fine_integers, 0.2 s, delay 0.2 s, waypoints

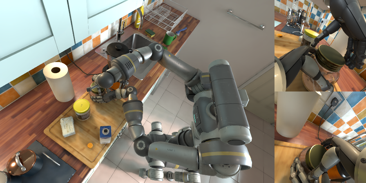R 718 -159 129, 0 0 -100, 53 -85 0, 81, tips 13 -14 101, 18 92 102, 4 93 104, -11 94 100, -24 91 84. L 709 -157 83, 79 -45 -40, -50 -87 0, 81, tips 12 19 99, 17 -94 101, 3 -93 104, -11 -92 101, -23 -87 86. Camera 590 313 820, -13 -58 -81, -97 -8 21
71812,-15914,12915,30192,8636,-5,8060,1284,-1396,10128,1788,9235,10223,394,9318,10402,-1051,9370,10027,-2365,9110,8359,70872,-15653,8331,23375,-6183,15257,8060,1236,1873,9865,1741,-9398,10148,331,-9306,10352,-1105,-9181,10127,-2331,-8692,8604

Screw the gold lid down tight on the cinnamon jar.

71632,-15698,12915,26134,17511,50,8060,1298,-1183,10232,1788,9035,10323,294,8918,10502,-1051,9070,10227,-2364,8711,8659,70865,-15664,8329,23359,-6162,15277,8060,1239,1784,9954,1799,-9217,10247,349,-9238,10368,-1137,-9074,10189,-2342,-8694,8603
